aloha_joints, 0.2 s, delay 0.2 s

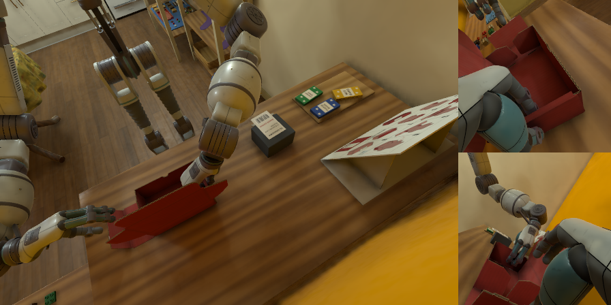R joints 25 29 -1 76 108 -88 -85, 615 -276 115, 11 67 -74, 12 73 68, 90, tips 22 2 153, 30 114 154, 6 113 154. L joints 54 28 -60 84 72 -71 -49, 645 38 41, 1 15 -99, 1 99 15, 4, tips 22 -46 150, 30 -69 152, 7 -71 151. Torso joints 560. Base. Camera 952 35 688, -49 18 -85, 50 86 -11
[0.949, 0.491, -1.049, 1.458, 1.263, -1.232, -0.863, 0.03, 0.022, -0.046, 0.150, 0.030, -0.069, 0.152, 0.007, -0.071, 0.151, 0.434, 0.512, -0.009, 1.330, 1.881, -1.530, -1.492, 0.76, 0.022, 0.002, 0.153, 0.030, 0.114, 0.154, 0.006, 0.113, 0.154, 0.560, 0.000, 0.000, 0.000]

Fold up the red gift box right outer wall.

[0.944, 0.486, -1.053, 1.445, 1.262, -1.225, -0.874, 0.00, 0.025, -0.072, 0.139, 0.029, -0.054, 0.146, 0.007, -0.066, 0.149, 0.436, 0.483, -0.010, 1.260, 1.884, -1.539, -1.563, 0.69, 0.022, 0.007, 0.153, 0.030, 0.110, 0.155, 0.006, 0.111, 0.154, 0.559, 0.000, 0.000, 0.000]
